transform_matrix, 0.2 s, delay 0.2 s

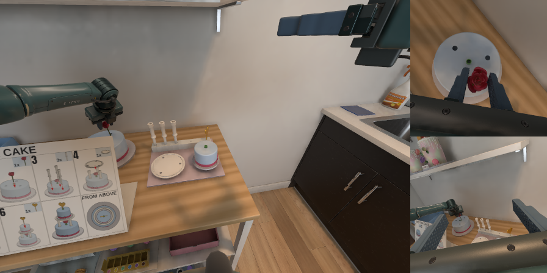R 421 -130 521, 71 70 -7, 70 -71 -4, 110. L 639 457 184, 31 49 -81, 83 -55 -2, 33. Base. Camera 116 6 529, 80 6 -59, 7 -100 0
right matrix: 0.075 0.704 0.706 0.421 0.023 -0.709 0.704 -0.130 0.997 -0.037 -0.070 0.521; gripper: 0.110
left matrix: 0.457 0.834 0.310 0.639 0.672 -0.552 0.493 0.457 0.582 -0.017 -0.813 0.184; gripper: 0.033
base: 0.000 0.000 0.000

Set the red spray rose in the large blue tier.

left matrix: 0.462 0.833 0.305 0.642 0.672 -0.554 0.493 0.474 0.579 -0.023 -0.815 0.183; gripper: 0.031
